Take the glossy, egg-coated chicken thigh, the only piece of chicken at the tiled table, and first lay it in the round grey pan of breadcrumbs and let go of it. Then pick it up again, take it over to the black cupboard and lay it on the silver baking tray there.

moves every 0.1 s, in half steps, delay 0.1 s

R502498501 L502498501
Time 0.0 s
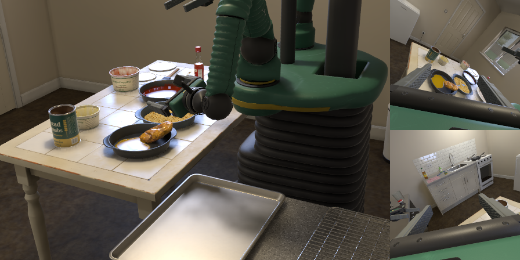C525 R479597697423525442441508581110e591535714 L473635599448517584574459554110e527556576

L487504502499498497500
L468516506495496493496
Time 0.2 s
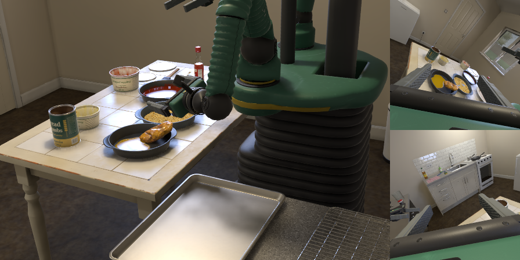C525 R479597696423525442441508581110e591535714 L473636599448517584574459554110e527556576

L442532512490494488500
L421544517488490485500
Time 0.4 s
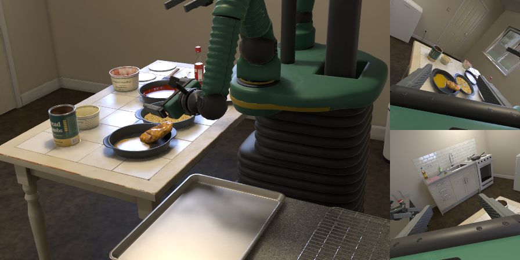C525 R479597696423525442441508581110e591535714 L468638599448520583571458556106e525556576

R501498503 L408552524486488484500
L405552529485488481496
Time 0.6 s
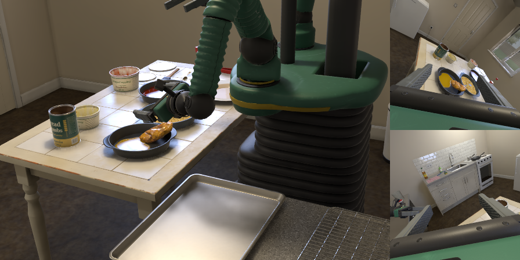C525 R479597696423525442441508581110e591535714 L459644601446527580567456560106e521557577

L408550537483488480500
L410548545483486480500
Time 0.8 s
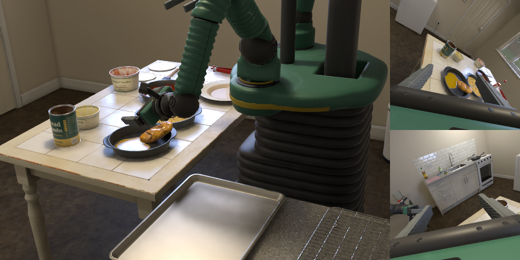C525 R478597696423525442441508581110e591535714 L448650605446535576561454564102e516558579

L415546554484486483500
L422542563484488483497
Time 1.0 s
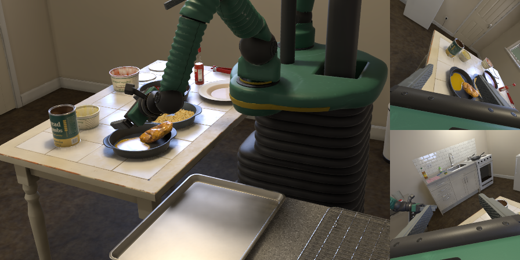C525 R478597696423525442441508581110e591535714 L439655610445543572555454569102e510558582

L428536573486488484500
L435532581488488485500
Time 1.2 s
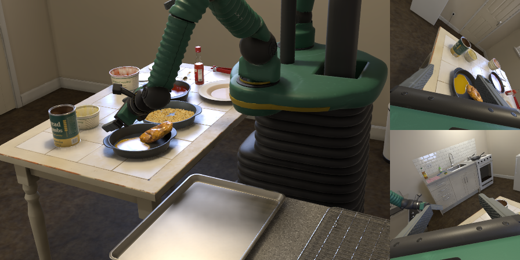C525 R478597697423525442441508581110e591535714 L430660617446549568550454573099e505558585

L444530588488488485500
L455528594486490484496
